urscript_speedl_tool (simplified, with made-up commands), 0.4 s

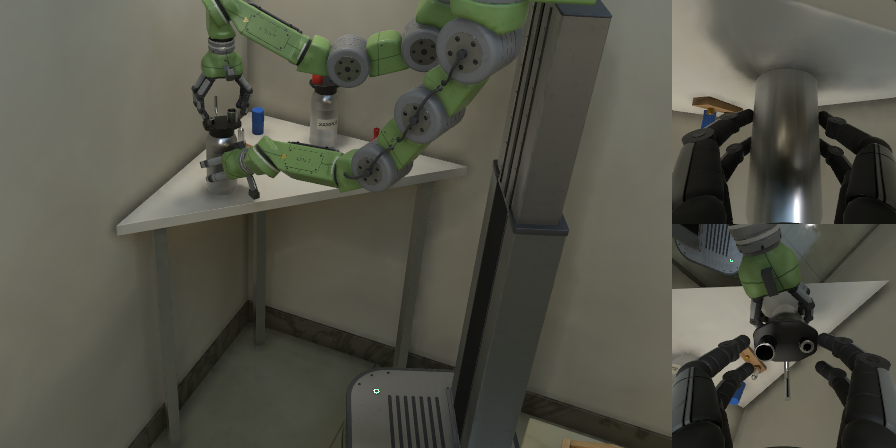R -215 902 1770, 0 100 1, -93 0 -37, 75, tips 18 -45 147, 18 45 147, -18 46 147, -18 -46 146. L -215 1057 1765, -49 53 69, -82 0 -58, 67, tips 18 43 146, 18 -40 147, -18 -40 147, -18 43 147. Base. Camera 1942, 3 57 82, 100 -6 0

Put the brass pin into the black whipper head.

right: speedl(in_tool([-0.087, -0.139, -0.034, -0.15, -0.40, -1.42]), a=5)
right: rq_move(119)
right: set_thumb([0.000, -0.011, 0.000])
right: set_index([0.000, -0.036, 0.000])
right: set_middle([0.000, -0.037, 0.000])
right: set_ring([0.000, 0.037, 0.000])
left: speedl(in_tool([0.000, 0.000, 0.000, 0.00, 0.00, 0.00]), a=5)
left: rq_move(150)
left: set_thumb([0.000, 0.000, 0.000])
left: set_index([0.000, 0.000, 0.000])
left: set_middle([0.000, 0.000, 0.000])
left: set_ring([0.000, 0.000, 0.000])
set_base([0.000, 0.000, 0.000])
